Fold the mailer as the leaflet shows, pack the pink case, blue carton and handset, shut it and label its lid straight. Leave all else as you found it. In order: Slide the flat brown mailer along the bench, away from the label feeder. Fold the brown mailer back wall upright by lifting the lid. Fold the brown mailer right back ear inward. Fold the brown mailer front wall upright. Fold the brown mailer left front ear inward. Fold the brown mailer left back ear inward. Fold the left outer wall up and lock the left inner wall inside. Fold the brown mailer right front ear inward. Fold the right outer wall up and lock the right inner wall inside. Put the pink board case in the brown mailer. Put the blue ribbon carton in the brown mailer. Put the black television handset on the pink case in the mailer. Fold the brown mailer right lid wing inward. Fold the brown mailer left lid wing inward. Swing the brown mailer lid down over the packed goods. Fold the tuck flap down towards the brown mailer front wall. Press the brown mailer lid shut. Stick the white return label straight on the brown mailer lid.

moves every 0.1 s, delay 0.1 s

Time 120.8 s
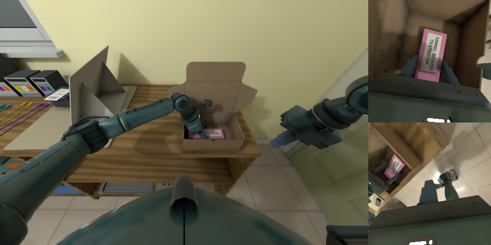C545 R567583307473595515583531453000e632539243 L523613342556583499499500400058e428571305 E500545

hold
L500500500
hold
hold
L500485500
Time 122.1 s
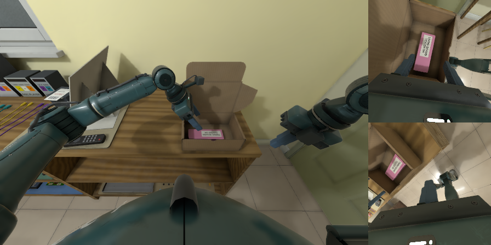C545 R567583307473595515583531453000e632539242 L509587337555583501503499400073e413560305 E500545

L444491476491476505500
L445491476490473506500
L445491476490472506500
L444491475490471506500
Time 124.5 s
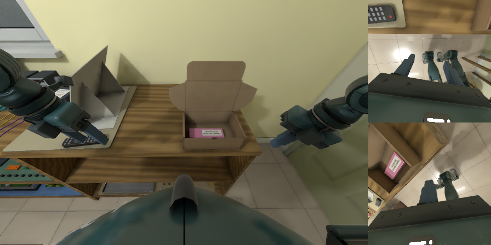C545 R567583307473595515583531453000e632539243 L433573303520597511596483479073e365542254 E500545

B493516487
B493517485
B492519483
B492522482
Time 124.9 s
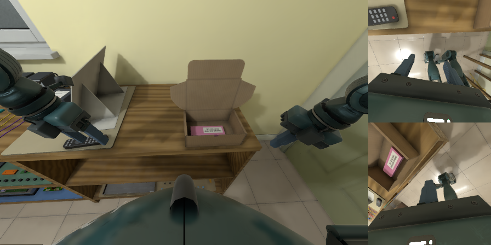C545 R567583307473595515583531453000e631539241 L433573303520597511596483479073e364542254 E500545

B491524480
B490525479
B489526478
B488528476
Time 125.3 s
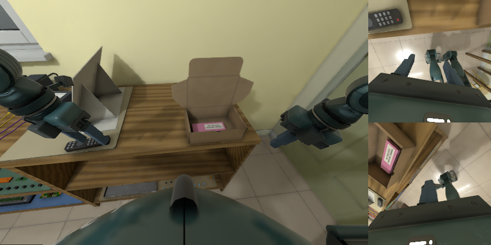C545 R567583307473595515583531453000e632539242 L433573303520597511596483479073e365542254 E500545

B488530475
B488531474
B487532473
B486533471
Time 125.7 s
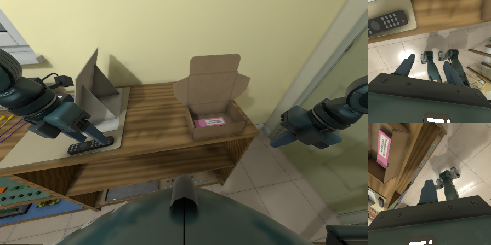C545 R567583307473595515583531453000e632539243 L433573303520597511596483479073e365542254 E500545

B486535470
B486536470
B486537469
B485538468
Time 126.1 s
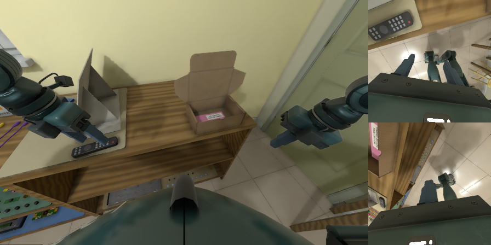C545 R567583307473595515583531453000e632539242 L433573303520597511596483479073e365542254 E500545

B485538468
B484539467
B484539467
B484540467
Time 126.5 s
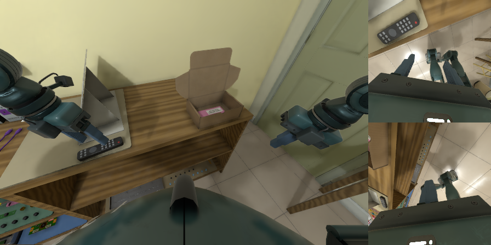C545 R567583307473595515583531453000e630539240 L433573303520597511596483479073e363542255 E500545

B485540466
B485540466
B484540466
B484540466
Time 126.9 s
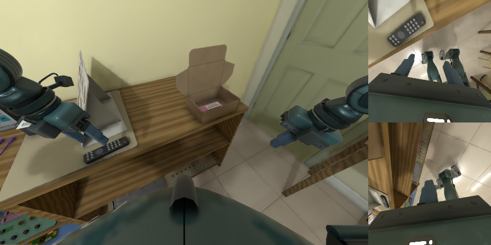C545 R567583307473595515583531453000e632539242 L433573303520597511596483479073e365542254 E500545

B484540466
B484540467
B484539467
B485538468
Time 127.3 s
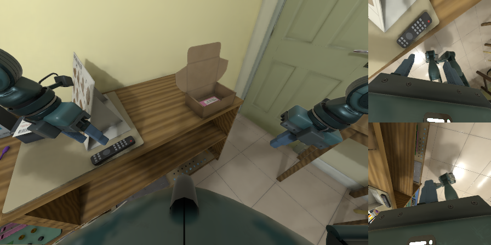C545 R567583307473595515583531453000e630539240 L433573303520597511596483479073e363542255 E500545

B485538468
B486537469
B486536469
B486535470
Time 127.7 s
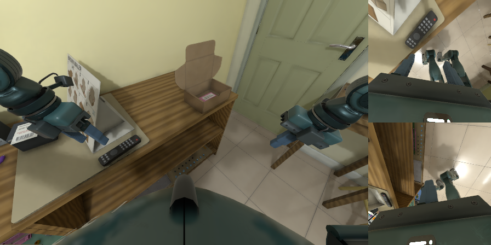C545 R567583307473595515583531453000e632539243 L433573303520597511596483479073e365542254 E500545

B486535471
B487533472
B487532473
B488530474
